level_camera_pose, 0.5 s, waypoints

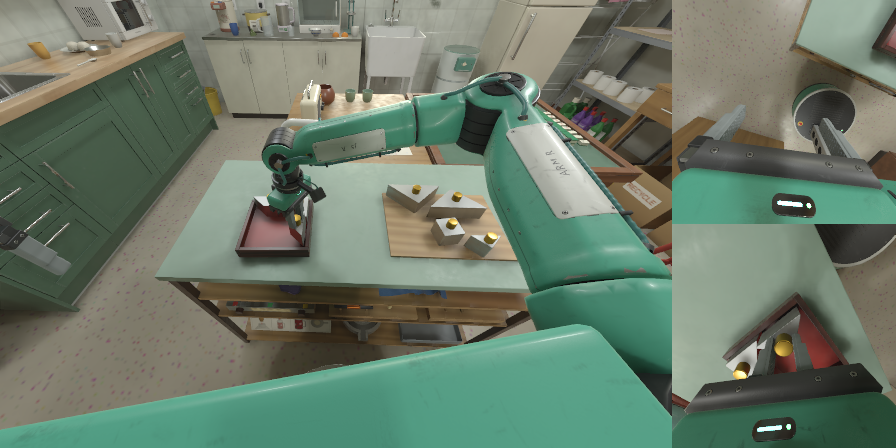R -107 455 402, -1 100 0, -48 0 -88, 25. L -487 305 165, 0 100 0, 99 0 15, 110. Base. Camera 554, 0 76 65, 100 0 0
R473614351499600500452500412025 L378576291500600500599500515110 B500500500

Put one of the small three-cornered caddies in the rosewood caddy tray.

R474616350499600500452500412000
